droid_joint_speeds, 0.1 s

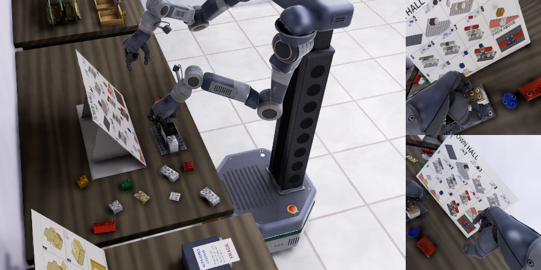R joints 43 48 -59 103 39 -85 13, 523 -161 183, 0 0 -100, 94 34 0, 35, tips 15 12 124, 15 81 126, 6 44 75, -9 40 66, -21 39 59. L joints -60 15 38 97 162 73 -152, 475 27 46, -2 -14 -99, -99 -10 3, 16, tips 16 -25 106, 17 -68 108, 6 -45 63, -10 -43 56, -22 -42 51. Torso joints 573. Base. Camera 732 1346 1243, -22 -69 -69, -96 29 1

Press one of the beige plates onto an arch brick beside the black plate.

[0.01, 0.00, 0.00, 0.01, 0.00, 0.00, 0.00, 0.63, 0.000, 0.000, 0.000, 0.000, 0.000, 0.000, 0.000, 0.000, 0.000, 0.000, 0.000, 0.000, 0.000, 0.000, 0.000, -0.19, 0.13, 0.24, 0.11, -0.08, 0.14, -0.14, 0.78, -0.005, 0.015, 0.004, -0.005, -0.017, 0.001, 0.000, 0.000, 0.000, 0.000, 0.000, 0.000, 0.000, 0.000, 0.000, 0.000, 0.000, 0.000, 0.00]
